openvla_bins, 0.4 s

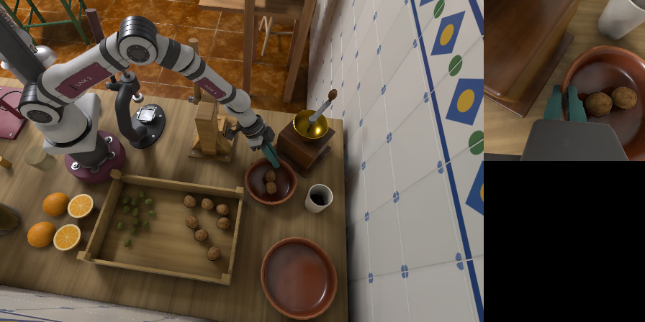R 108 3 870, 50 64 58, -29 76 -59, 6. Camera 805, 1 -46 -89

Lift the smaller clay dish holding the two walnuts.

128 119 111 128 128 128 1
